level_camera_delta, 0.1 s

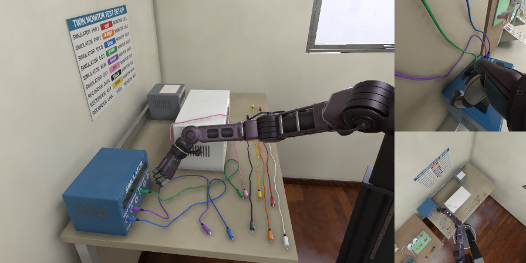R -166 618 764, -70 64 32, -14 31 -94, 16, tips 14 19 91, 14 59 91, 5 37 63, -8 34 55, -18 33 50. Base. Camera 666, -2 49 87, 100 4 0

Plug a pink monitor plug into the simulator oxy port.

R502491497500500500499t500501500i500501500m500500500r500500500l500500500 B500500500
